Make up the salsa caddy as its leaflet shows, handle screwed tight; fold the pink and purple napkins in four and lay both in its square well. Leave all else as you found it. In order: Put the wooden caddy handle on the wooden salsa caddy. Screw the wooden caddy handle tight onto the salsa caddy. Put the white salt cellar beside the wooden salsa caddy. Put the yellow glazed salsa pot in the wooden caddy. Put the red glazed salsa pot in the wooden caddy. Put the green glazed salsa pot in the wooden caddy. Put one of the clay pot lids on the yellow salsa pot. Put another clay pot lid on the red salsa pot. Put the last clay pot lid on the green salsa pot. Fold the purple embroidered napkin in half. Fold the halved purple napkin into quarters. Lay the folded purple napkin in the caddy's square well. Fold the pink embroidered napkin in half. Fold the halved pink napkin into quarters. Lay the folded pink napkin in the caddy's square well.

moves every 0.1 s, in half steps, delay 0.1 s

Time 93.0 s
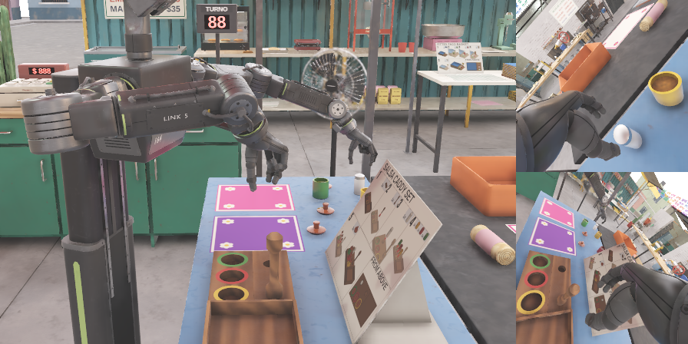C518 R501589505500600500562500578044t513511604i520567605m505568605r492534556l483533550e417552469 L589641707499600502401499515052t513493605i520428606m505428605r491466556l482467550e497570703

hold
hold
hold
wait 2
R496498500 L498498496
L498498494
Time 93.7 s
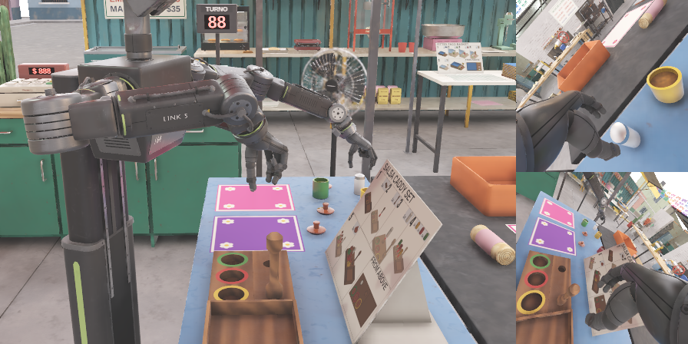C518 R501589505500600500562500578044t513511604i520567605m505568605r492534556l483533550e417552469 L589643707499600502401499516052t513493605i520428606m505428605r491466556l482467550e498572702

hold
hold
hold
L497508499
L496520500
L496536500497500499500
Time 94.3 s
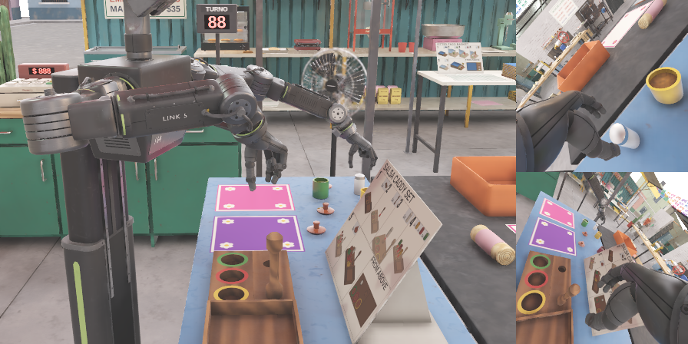C518 R501589505500600500562500578044t513511604i520567605m505568605r492534556l483533550e416552469 L589644707500600502401499516052t513493605i520428606m505428605r491466556l482467550e498572702

L496546500
L497548499
L497540499
L497524499
hold
